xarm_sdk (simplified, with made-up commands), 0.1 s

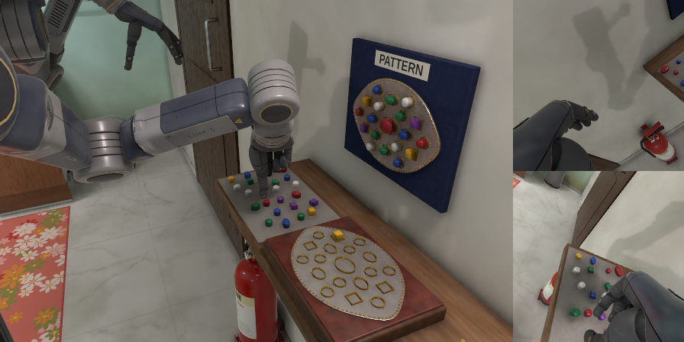R 453 -36 63, -2 -2 -100, 36 93 -2, 9, tips 15 30 124, 15 64 125, 7 43 74, -10 41 66, -21 39 60. L 334 341 232, 0 0 -100, -100 0 0, 96, tips 15 12 123, 21 -106 124, 4 -106 125, -13 -107 122, -28 -104 102. Base. Camera 227 -611 424, 31 83 -47, 93 -37 -4
right.set_servo_cartesian([452.8, -36.2, 62.8, -178.8, -0.6, 158.9])
right.set_gripper_position(76)
right.move_thumb(15.0, 29.9, 124.3)
right.move_index(15.3, 63.9, 125.4)
right.move_middle(6.5, 43.1, 74.0)
right.move_ring(-9.5, 40.5, 65.9)
right.move_little(-21.5, 38.8, 59.7)
left.set_servo_cartesian([333.5, 341.2, 232.1, 179.9, 0.2, -90.0])
left.set_gripper_position(850)
left.move_thumb(15.0, 12.0, 123.1)
left.move_index(21.1, -105.7, 124.2)
left.move_middle(4.0, -106.2, 125.3)
left.move_ring(-12.5, -106.9, 121.5)
left.move_little(-28.1, -104.4, 102.2)
base.move(0.0, 0.0, 0.0)

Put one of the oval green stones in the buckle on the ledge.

right.set_servo_cartesian([447.7, -20.2, 53.4, -179.5, -0.6, 168.2])
right.set_gripper_position(78)
right.move_thumb(14.9, 30.0, 124.3)
right.move_index(15.2, 63.6, 125.4)
right.move_middle(6.2, 43.1, 73.5)
right.move_ring(-9.5, 40.6, 66.0)
right.move_little(-21.3, 38.8, 59.7)
left.set_servo_cartesian([333.7, 341.1, 231.7, 179.9, 0.2, -90.0])
base.move(0.0, -0.2, 0.0)
